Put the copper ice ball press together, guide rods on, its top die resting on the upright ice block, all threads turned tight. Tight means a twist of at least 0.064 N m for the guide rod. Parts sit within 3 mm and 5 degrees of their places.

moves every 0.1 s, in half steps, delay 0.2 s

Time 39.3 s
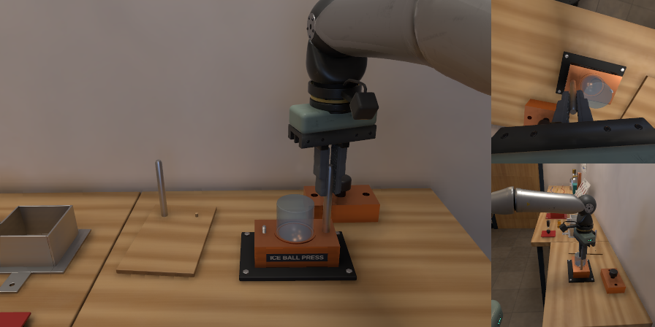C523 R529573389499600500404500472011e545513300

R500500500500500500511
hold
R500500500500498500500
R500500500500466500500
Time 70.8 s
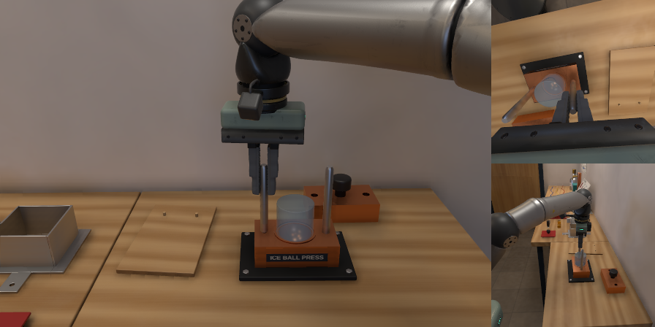C523 R505572390500600500403500523011e567521323

R498500500500606500500
R498500500500608500500
R496500499500608500500
R496500501500608500500
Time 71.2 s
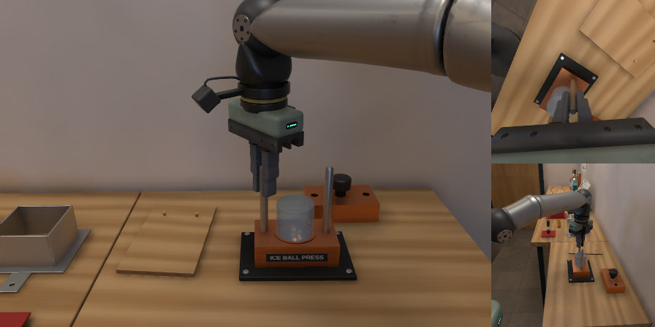C523 R506572389500600500450500587011e563519320

R496500501500608500500
R496500501500608500500e491500496
R496500501500608500500
R495500503500608500500
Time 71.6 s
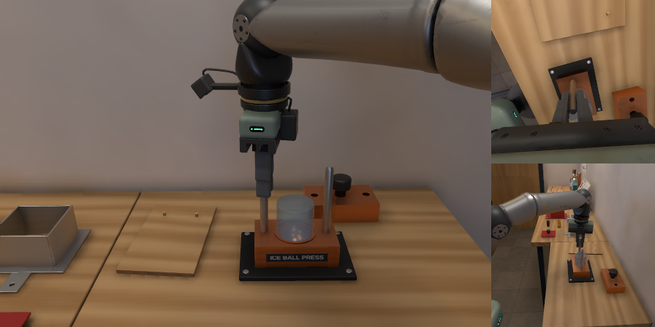C523 R506572389500600500530500595011e560517317

R495500503500606500500
R497500504500606500500
R497500504500608500500
R497500504500608500500
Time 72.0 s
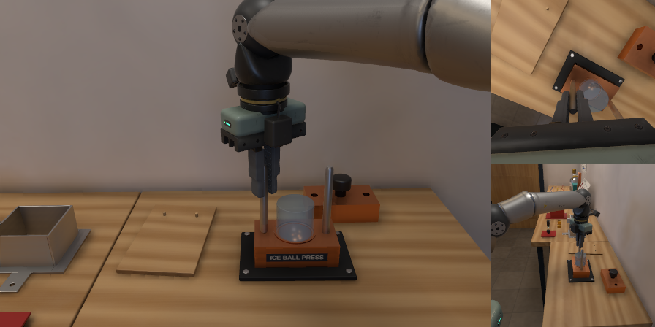C523 R506572389500600500590500543011e558517315

R497500504500608500500
R499500504500608500500
R499500504500608500500
R499500504500608500500
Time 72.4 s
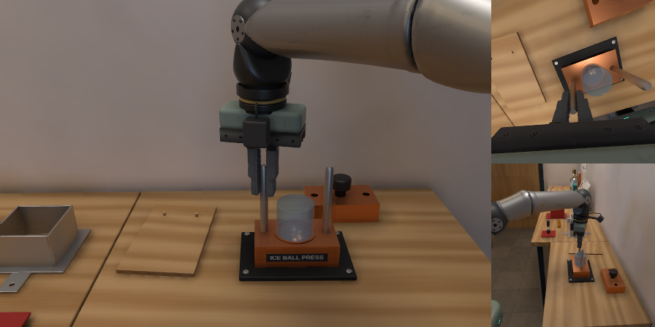C523 R505572389500600500593500463011e555516313

R499500504500608500500
R501500504500608500500
R502500502500608500500
R502500502500608500500
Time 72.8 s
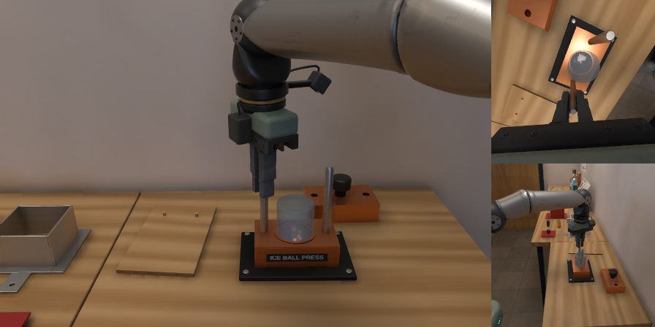C523 R505572389500600500535500406011e551516311

R502500502500608500500
R502500502500608500500
R502500500500590500500
R500500500500558500500
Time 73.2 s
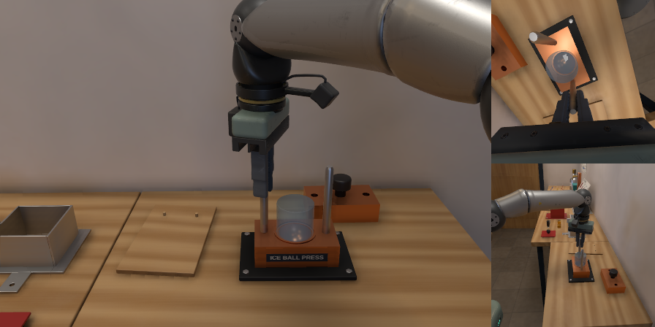C523 R505572389500600500455500411011e548517310

R500500500500536500500
R500500500500530500500
R500502500500530500500e487500494
R500504500500528500500e462506483
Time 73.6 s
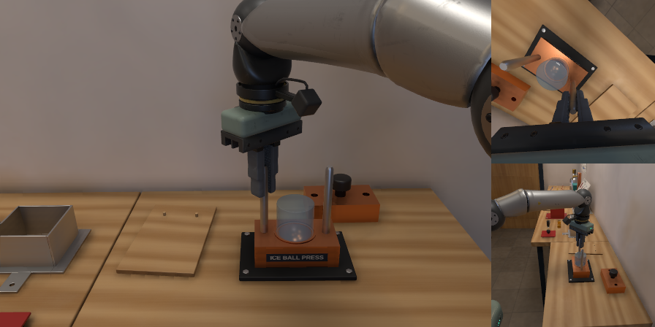C523 R505572389500600500422500437011e546517309

R502504500500528500500e440516475
R500502500500526500500e437520476
R500500500
hold
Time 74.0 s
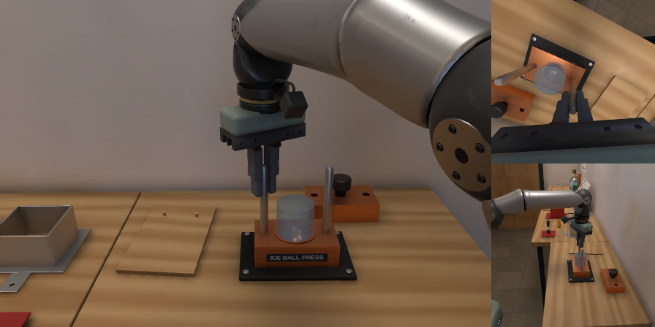C523 R505573390500600500410500456011e539518306

R500500500500500500500
hold
R500500500500500500511
hold
hold
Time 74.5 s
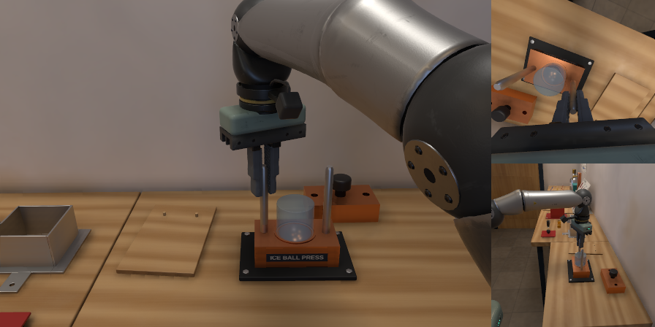C523 R505573390500600500409500460011e535520304

hold
R500500500500486500500
R500500500500446500500
R500500500500408500500
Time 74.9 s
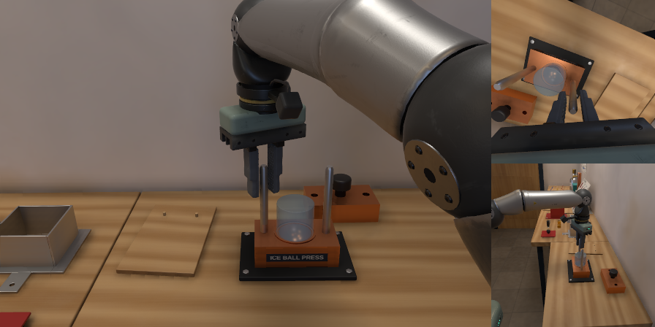C523 R505573389500600500409500458022e535520304

R500500500500394500500
R500500500500392500500
R500500500500392500500
R500500500500392500500e512496502
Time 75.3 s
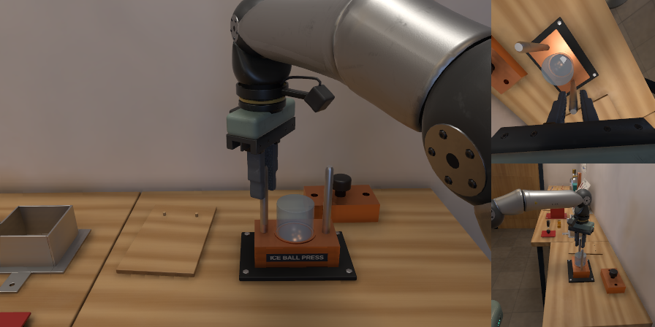C523 R505573389500600500456500410022e538519305

R500500500500392502500
R500500500500392502500
R502500500500394500500
R500500500500392500500
